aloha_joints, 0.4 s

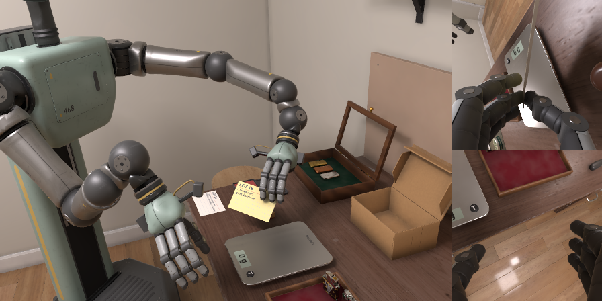R joints 31 -8 19 104 -46 -101 88, 675 -266 131, 57 -3 -82, 37 -88 29, 105, tips 0 -62 145, 23 60 147, 0 60 147, -23 60 147. L joints 82 25 -90 53 -50 39 43, 707 38 100, 5 -79 -61, -5 61 -79, 0, tips 0 5 144, 23 -15 146, 0 -8 146, -23 -15 146. Torso joints 639. Camera 1048 -742 640, -47 78 -42, 87 48 -9
[1.429, 0.429, -1.572, 0.923, -0.871, 0.680, 0.759, 0.00, 0.000, 0.005, 0.144, 0.023, -0.015, 0.146, 0.000, -0.008, 0.146, -0.023, -0.015, 0.146, 0.548, -0.134, 0.330, 1.814, -0.807, -1.755, 1.538, 0.83, 0.000, -0.062, 0.145, 0.023, 0.060, 0.147, 0.000, 0.060, 0.147, -0.023, 0.060, 0.147, 0.639]

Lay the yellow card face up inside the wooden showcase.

[1.495, 0.453, -1.538, 0.973, -0.935, 0.676, 0.796, 0.00, 0.000, -0.005, 0.139, 0.023, -0.015, 0.147, 0.000, 0.006, 0.139, -0.023, -0.015, 0.146, 0.548, -0.134, 0.330, 1.814, -0.807, -1.755, 1.539, 0.83, 0.000, -0.062, 0.146, 0.023, 0.061, 0.147, 0.000, 0.061, 0.147, -0.023, 0.061, 0.147, 0.639]
